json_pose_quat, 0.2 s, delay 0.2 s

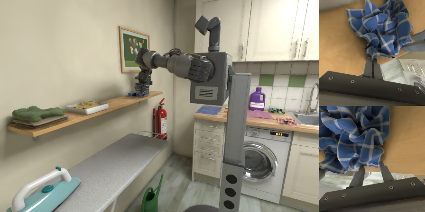R 661 -239 1213, 3 1 -100, 30 -95 0, 42. L 653 -111 1206, 38 -25 -89, -56 -83 0, 2. Base. Camera -136 1072 1451, 44 -87 -23, -89 -45 -1
{"right": {"position": [0.661, -0.239, 1.213], "rotation": [0.004, -0.988, -0.154, -0.016], "gripper": 0.042}, "left": {"position": [0.653, -0.111, 1.206], "rotation": [0.067, 0.929, -0.287, 0.223], "gripper": 0.002}, "base": [0.000, 0.000, 0.000]}

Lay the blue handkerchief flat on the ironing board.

{"right": {"position": [0.663, -0.239, 1.200], "rotation": [0.004, -0.987, -0.162, -0.016]}, "left": {"gripper": 0.006}}
